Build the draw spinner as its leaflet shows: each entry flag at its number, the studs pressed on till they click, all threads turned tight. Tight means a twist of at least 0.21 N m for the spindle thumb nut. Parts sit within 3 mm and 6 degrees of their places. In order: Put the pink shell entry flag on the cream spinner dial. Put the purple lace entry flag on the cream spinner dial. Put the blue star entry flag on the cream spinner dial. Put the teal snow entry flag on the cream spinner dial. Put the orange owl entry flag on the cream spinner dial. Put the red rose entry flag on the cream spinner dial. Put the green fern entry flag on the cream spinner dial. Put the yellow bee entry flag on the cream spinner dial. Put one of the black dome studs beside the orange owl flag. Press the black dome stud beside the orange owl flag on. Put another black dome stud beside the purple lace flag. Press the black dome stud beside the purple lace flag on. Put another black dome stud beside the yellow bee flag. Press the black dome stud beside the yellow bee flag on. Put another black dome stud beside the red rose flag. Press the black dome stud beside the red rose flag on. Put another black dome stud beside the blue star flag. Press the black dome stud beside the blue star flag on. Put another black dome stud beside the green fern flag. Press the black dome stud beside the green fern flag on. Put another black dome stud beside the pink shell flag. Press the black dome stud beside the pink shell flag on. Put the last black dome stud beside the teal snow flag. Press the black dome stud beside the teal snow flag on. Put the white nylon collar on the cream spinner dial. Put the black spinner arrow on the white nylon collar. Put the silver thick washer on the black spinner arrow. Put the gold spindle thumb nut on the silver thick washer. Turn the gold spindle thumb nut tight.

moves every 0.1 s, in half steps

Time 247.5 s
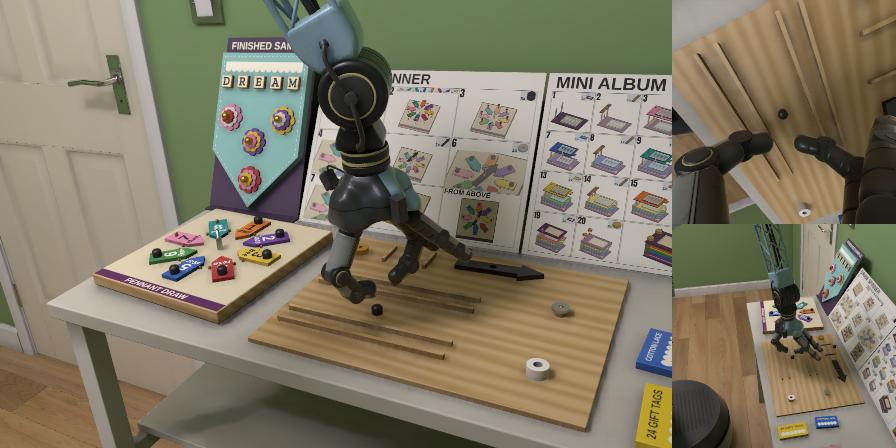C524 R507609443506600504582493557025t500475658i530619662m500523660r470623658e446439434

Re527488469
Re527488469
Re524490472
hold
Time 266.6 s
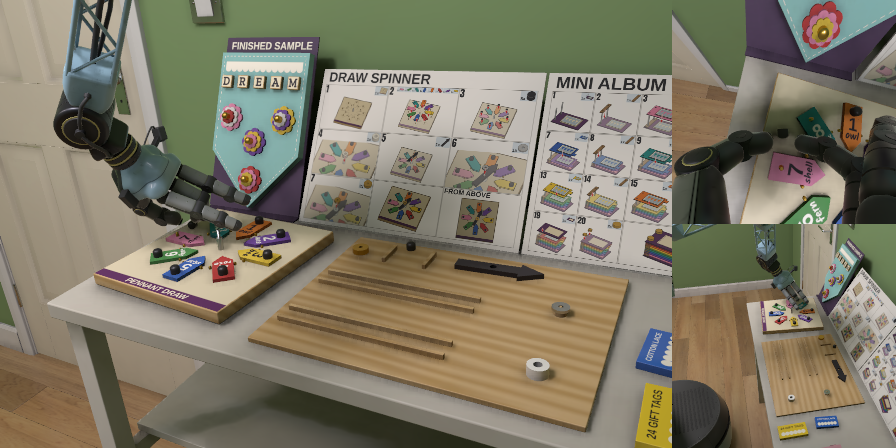C524 R421613522533585541591483462025t500474658i530619662m500523660r470625656e446460446

R506516506t500501499m500499499
R504512506t500502499i500503497m500497499r500495504
Rt500503500i500506495m500498501r500499500
Rt500501500i500505495m500499500r500499501
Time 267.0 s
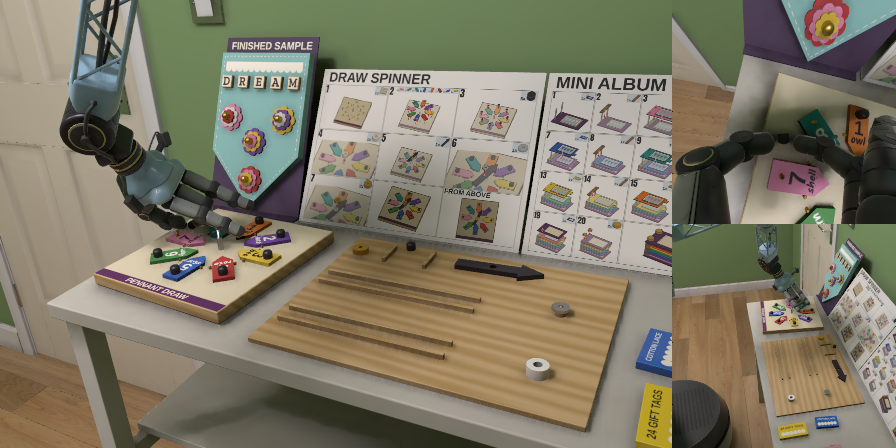C524 R421616523533585541591483462021t500477657i530619662m500521659r470622659e447462447

Rt500501500i500503498m500498499r500496503
R502502501t500501500i500498502m500497499
Rt500501500i500492506r500493506
Ri500494505r500495504
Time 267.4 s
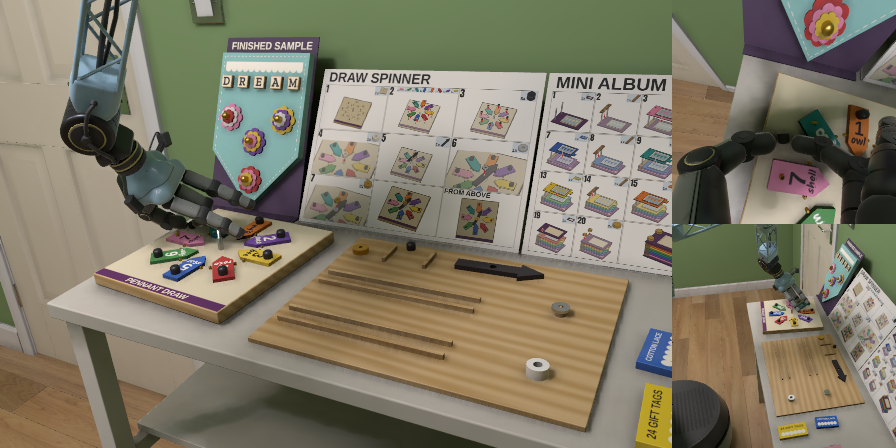C524 R422616523533585541591483462017t500478657i530619662m500518659r470618662e447462447

Rt500501500i500496503m500499500r500494504
Rt500501500i500496503m500499500r500494504
Rt500501500i500497502m500499500
Rt500501500m500499500
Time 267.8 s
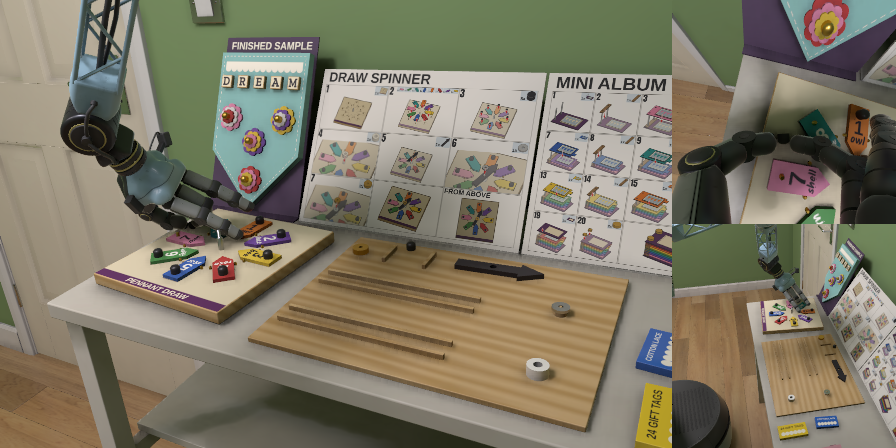C524 R422616523533585541591483462015t500479657i530614666m500517659r470612666e447462447

R500500500t500502500i500498501m500499500
Ri500498501m500499500
Ri500498501m500499500
Rt500501500m500499500
Rt500501500m500499500
Rm500499500
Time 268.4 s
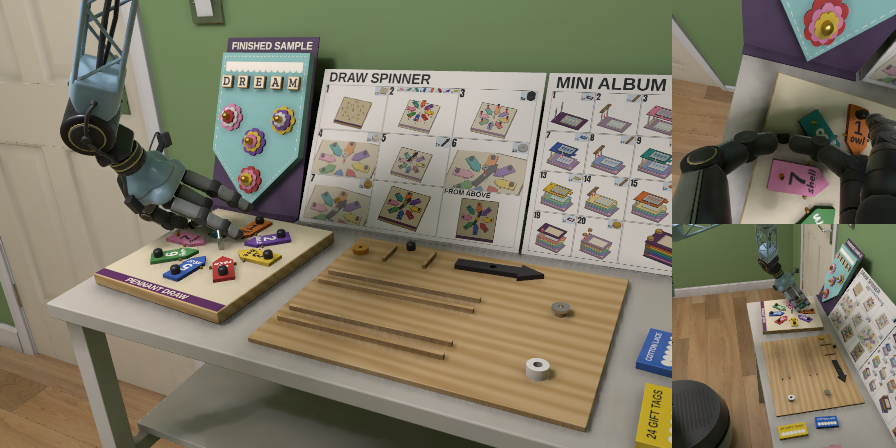C524 R422616523533585541591483462012t500481657i530610668m500516659r470612667e447462447

Rt500501500m500499500
Rt500501500m500499500
Rm500499500
Rt500501500m500499500
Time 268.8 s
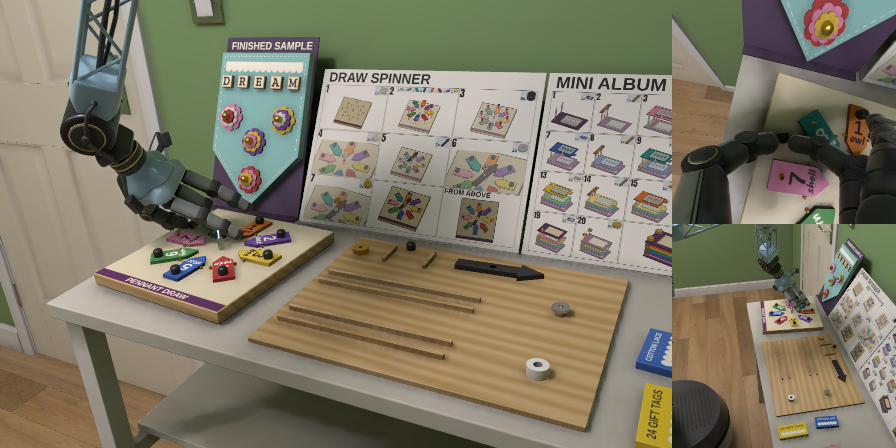C524 R422616523533585541591483462010t500481657i530610668m500515659r470612667e447462447

hold
Rt500502500m500499500
hold
Rm500498500
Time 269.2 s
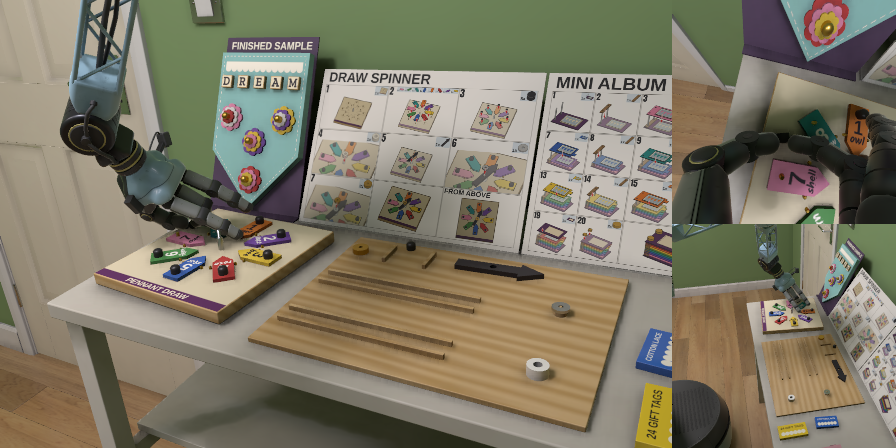C524 R422616523533585541591483462009t500482658i530610668m500515659r470612667e447462447

hold
hold
R500494500
R500484500m500497499
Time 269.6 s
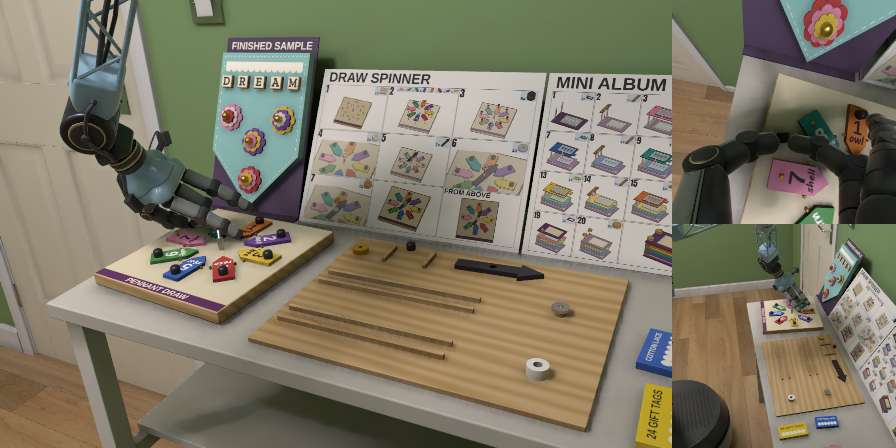C524 R422615523533585541591483462009t500482658i530610668m500514660r470611667e447462447

R500472500t500502499
R500466500
R500470500
R500478500
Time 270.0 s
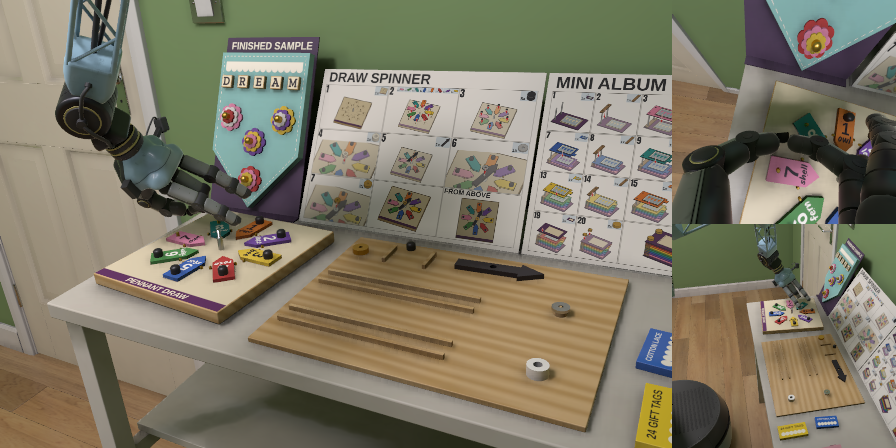C524 R422608523533585541591483462009t500482658i530610668m500514660r470611667e446456445

hold
hold
R500500500
hold
R501498498
